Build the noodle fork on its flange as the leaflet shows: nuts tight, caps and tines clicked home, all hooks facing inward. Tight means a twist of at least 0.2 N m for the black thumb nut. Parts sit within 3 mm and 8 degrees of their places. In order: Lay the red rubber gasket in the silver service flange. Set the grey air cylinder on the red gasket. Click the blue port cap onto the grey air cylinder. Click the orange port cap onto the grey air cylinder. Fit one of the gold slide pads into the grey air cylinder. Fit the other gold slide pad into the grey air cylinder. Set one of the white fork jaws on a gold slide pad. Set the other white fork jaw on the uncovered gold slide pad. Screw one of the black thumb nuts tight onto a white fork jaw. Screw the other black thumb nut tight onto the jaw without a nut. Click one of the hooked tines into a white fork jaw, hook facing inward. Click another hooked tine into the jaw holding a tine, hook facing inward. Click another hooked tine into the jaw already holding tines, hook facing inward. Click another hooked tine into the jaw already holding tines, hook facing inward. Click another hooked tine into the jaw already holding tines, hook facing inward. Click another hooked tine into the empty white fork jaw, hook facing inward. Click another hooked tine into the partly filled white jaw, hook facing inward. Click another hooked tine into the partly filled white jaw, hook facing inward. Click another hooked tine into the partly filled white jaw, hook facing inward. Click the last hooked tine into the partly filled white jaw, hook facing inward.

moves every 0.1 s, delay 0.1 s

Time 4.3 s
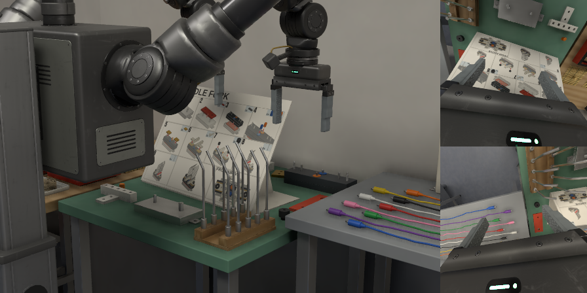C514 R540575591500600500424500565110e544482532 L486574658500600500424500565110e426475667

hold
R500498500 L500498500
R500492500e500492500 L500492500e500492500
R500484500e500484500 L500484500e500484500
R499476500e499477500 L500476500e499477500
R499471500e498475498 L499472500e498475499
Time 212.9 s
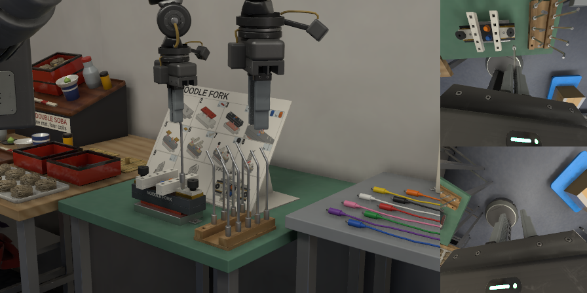C514 R513554496499600500517500401028e481473446 L472575610501600500567500426004e448483664

L480491521500457501500e482484519
L480491520500457501500e481484519
L480491520500457500500
L481492519500456500500
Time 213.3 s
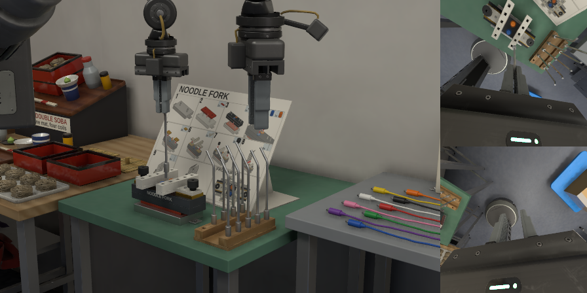C514 R513554496499600500517500402028e481473446 L464571619500600500597500477004e441478672

L482494519500456500500
L483498518500457501500
L485501516500458501500e487500515
L489505511500461500500e491501510
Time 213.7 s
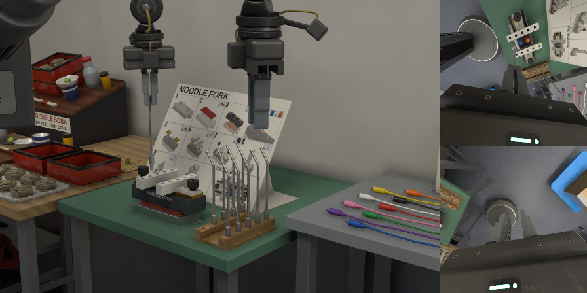C514 R513554496499600500517500401028e481473446 L457569626500600500593500538004e435478680

L492507507500467500500
L495508504500474500500
L498507502500483500500
L500505501500491500500
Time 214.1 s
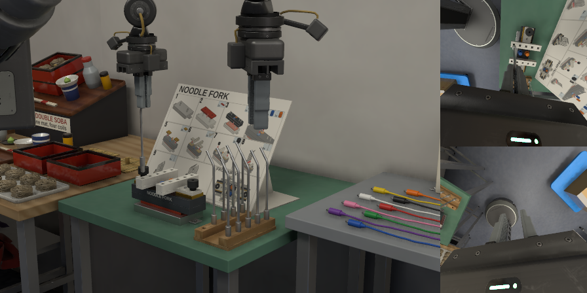C514 R513554496499600500517500402028e481473446 L454572629500600500568500573004e434480682

hold
hold
hold
L499500500
L499502500500501500500
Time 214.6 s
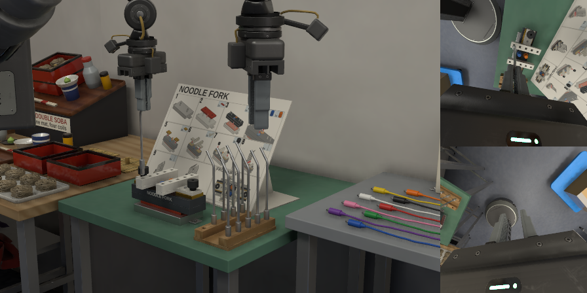C514 R513554496499600500517500401028e481473446 L454573629500600500564500576004e434480682

L499503499500502500500
L499504499500502500500
L500504499500502500500
L500504500
